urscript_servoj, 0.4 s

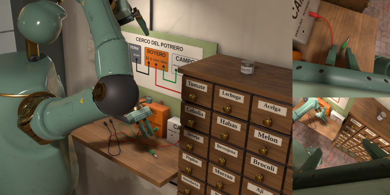R joints 133 52 -55 116 -103 122 -36, 293 -172 616, 54 42 -73, 84 -36 41, 110. L joints 21 15 3 96 86 -115 -15, 497 228 80, 30 -54 -78, -87 -50 1, 24. Torso joints 427. Base. Camera 34 -1157 849, 29 88 -37, 95 -31 1
servoj([2.3281, 0.9160, -0.9642, 2.0207, -1.7965, 2.1319, -0.6250]) # right
rq_move(0) # right
servoj([0.3681, 0.2660, 0.0576, 1.6764, 1.5087, -2.0012, -0.2616]) # left
rq_move(199) # left
set_torso([0.427])
set_base([0.000, 0.000, 0.0000])

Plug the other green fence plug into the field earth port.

servoj([2.3301, 0.9149, -0.9646, 2.0187, -1.7966, 2.1334, -0.6259]) # right
servoj([0.4709, 0.2954, -0.0042, 1.4839, 1.6899, -2.1206, -0.4792]) # left
set_base([0.000, 0.000, -0.0001])
